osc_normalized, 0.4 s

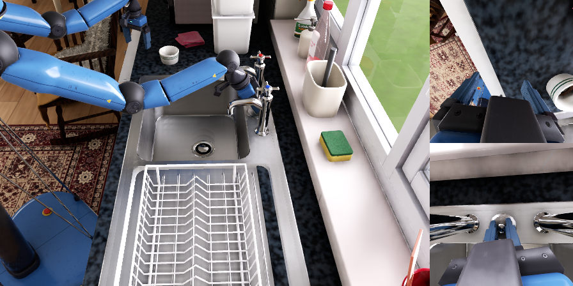R 731 -557 203, 41 -30 -86, -60 -80 0, 21. L 711 85 210, 0 0 -100, 25 -97 0, 94. Camera -98 -1121 1006, 52 48 -71, 68 -73 1

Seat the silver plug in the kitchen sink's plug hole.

[-0.005, 0.011, 0.027, 0.000, 0.000, 0.000, 1.00, 0.000, 0.000, 0.000, 0.000, 0.000, 0.000, -1.00]
